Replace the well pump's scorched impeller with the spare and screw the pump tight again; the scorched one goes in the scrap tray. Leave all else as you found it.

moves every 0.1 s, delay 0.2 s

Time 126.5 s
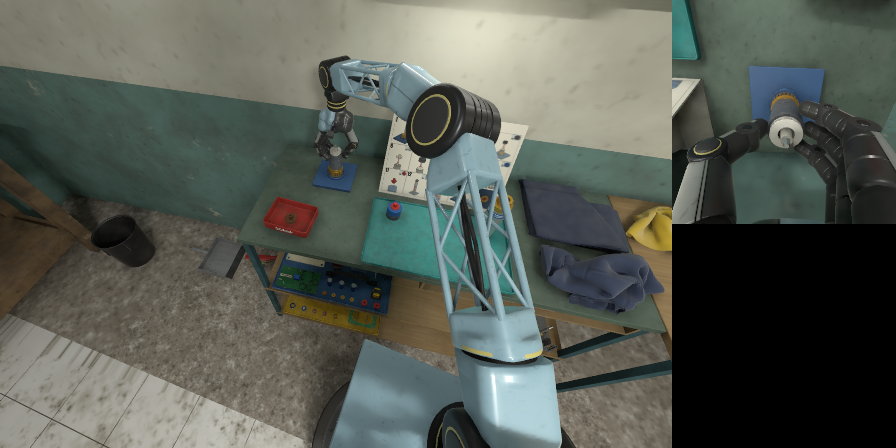C554 R501662455500600500403500525045t500467675i530527677m500536678r470526677e550566353

Rt500499500i500502500m500501500r500502500
Rt500499500m500501500
Rt500497500i500504500m500503500r500504500
Rt500492500i500509501m500507500r500510501
Rt500489500i500513501m500509500r500514501
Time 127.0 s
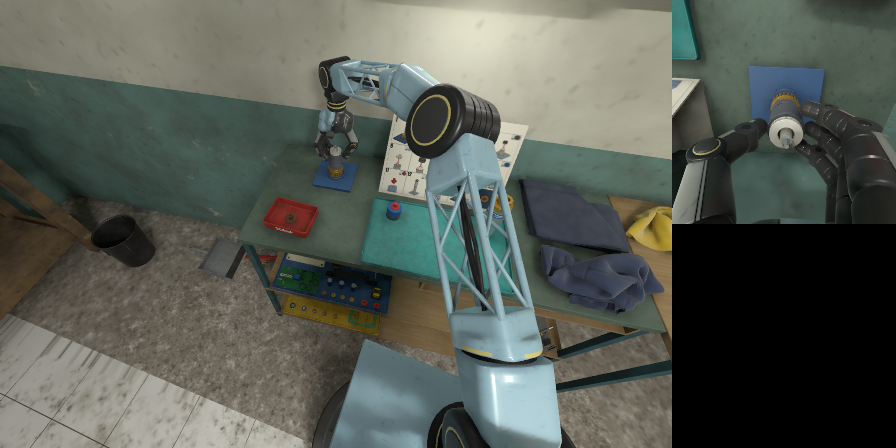C554 R501662455500600500403500525049t500466676i530528677m500538678r470527677e549566353

Rt500489500i500514501m500510500r500515501
Rm500506499
Rm500502500
R501498500i500502500m500498500r500502500
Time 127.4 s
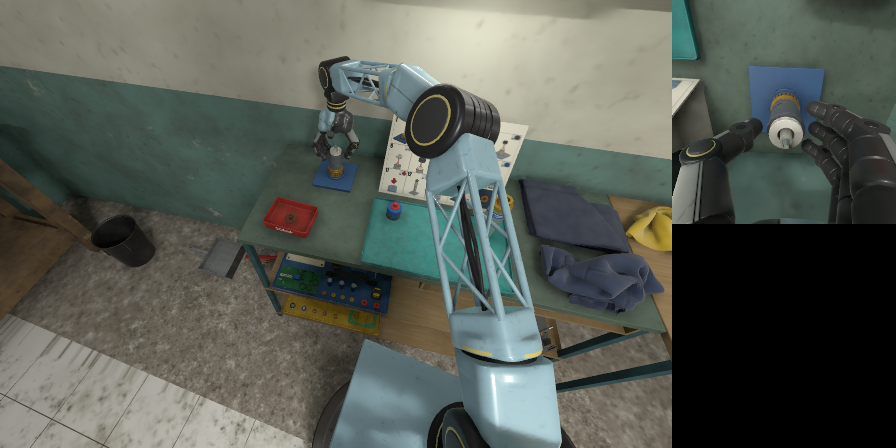C554 R501663455500600500403500525066t500457676i530540678m500546678r470540678e549566353

R501491500t500496500i500504500m500502500r500504500
R500482500m500501500
R500469500m500501500
R500461499
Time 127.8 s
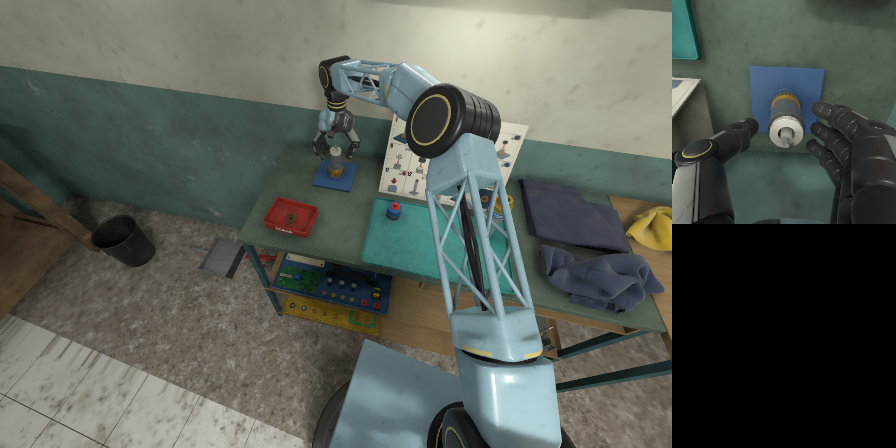C554 R501661455500600500403500525071t500453676i530545678m500548678r470545678e549566353

R503460495
R505469489
R511483479e518472485
R517496468e526466480
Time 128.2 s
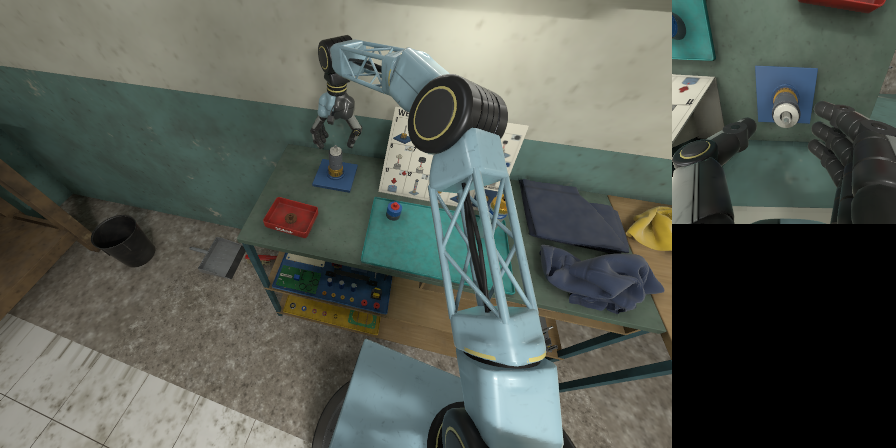C554 R501648454500600500403500525075t500450676i530548678m500549678r470548678e549560350

R524505458
R527509453
R532512450
R538513451499499500500
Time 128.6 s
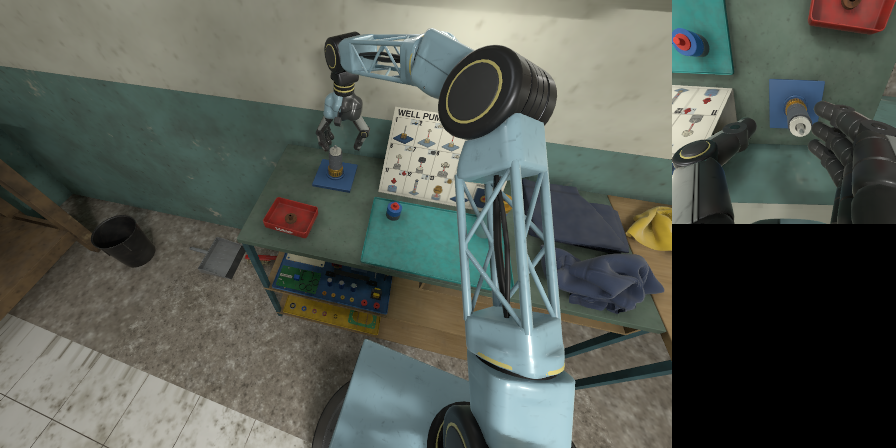C554 R508644443500600501403500525075t500450676i530548678m500549678r470548678e558547342

R544513453
R548513457
R552513462
R555513467
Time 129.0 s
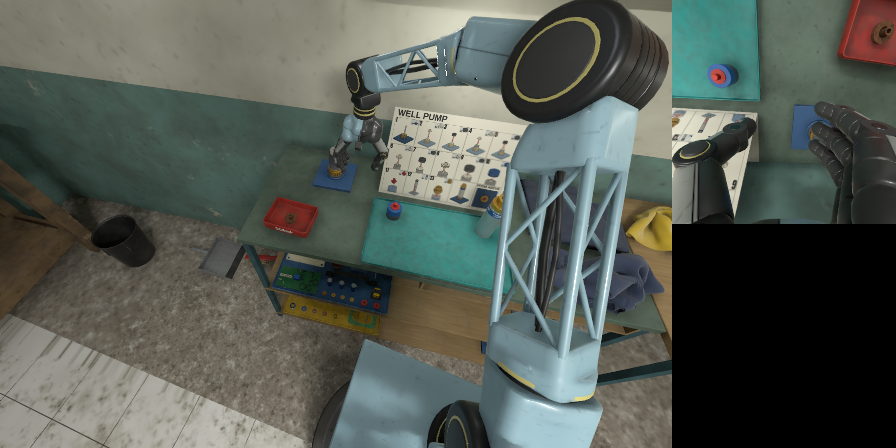C554 R523650423500600501403500524075t500450676i530548678m500549678r470548678e570532329

R551517473499499500500
R543523478
R529529486
R516531492
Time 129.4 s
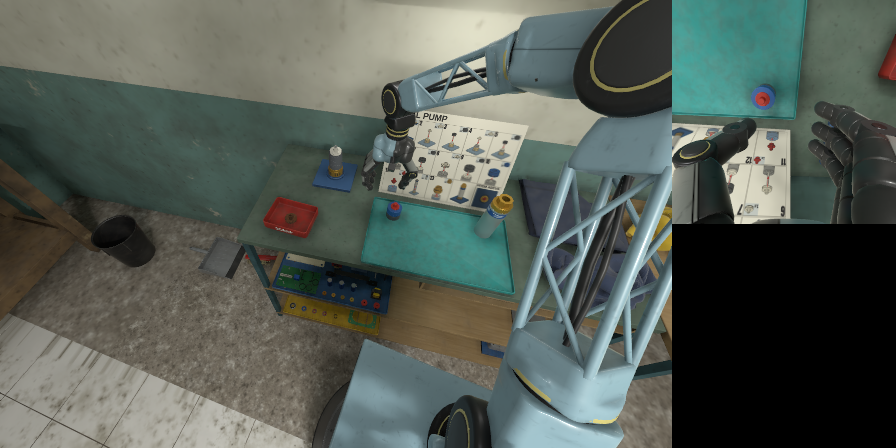C554 R544656409500600501403500523075t500450676i530548678m500549678r470548678e580524318

R507525497
R502517498e504507507
R500508499
R500503500
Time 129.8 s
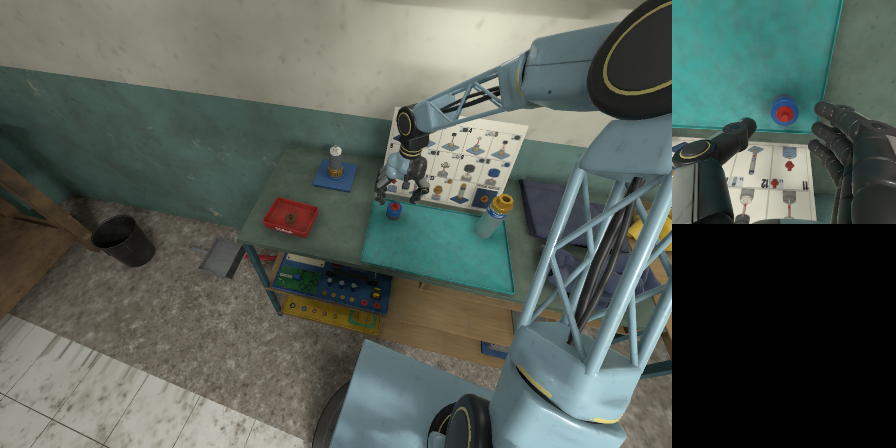C554 R552666405500600500403500523075t500450676i530548678m500549678r470548678e585526320

hold
hold
hold
R500509500t500503500i500497500m500497500r500497500
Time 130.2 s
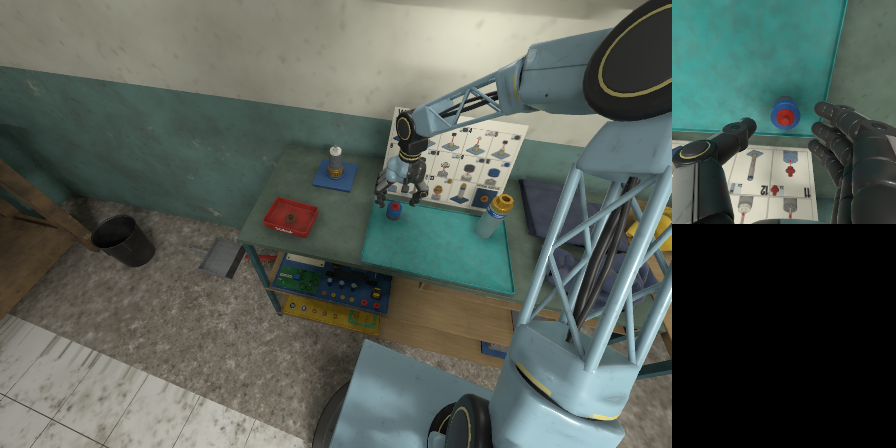C554 R552669405500600500403500523075t500450676i530548678m500549678r470548678e585528321

R500520500t500506500i500494500m500494500r500494500
R500532501t500510500i500490500m500490500r500490500
R500536501t500512500i500489500m500489500r500489500
R500530500t500512500i500488500m500488500r500488500
R500521500t500503500i500499500m500498500r500499500
